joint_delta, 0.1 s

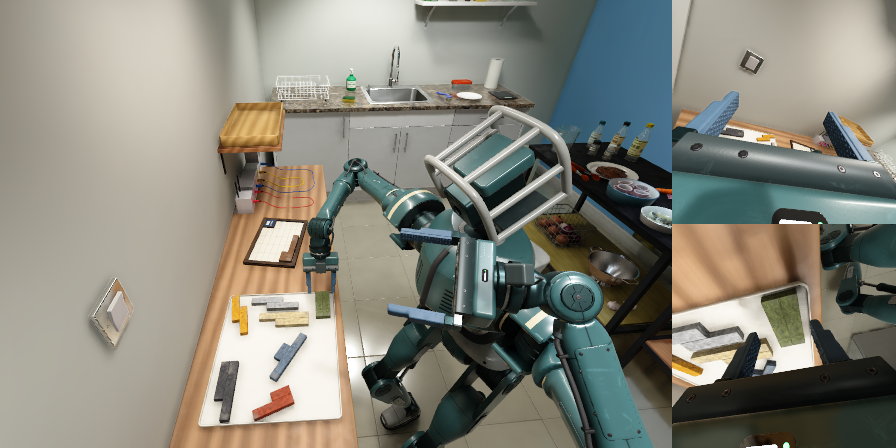R joints 70 91 -82 135 -90 65 154, 315 -286 63, 12 29 -95, -93 37 0, 65. L joints 96 58 -29 132 -96 68 67, 353 131 537, 75 -66 -7, -59 -71 39, 110. Torso joints 376. Base. Camera 589 404 880, -34 -72 -60, -91 42 1

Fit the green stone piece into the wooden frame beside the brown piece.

R493499495499494493494500 B500500500
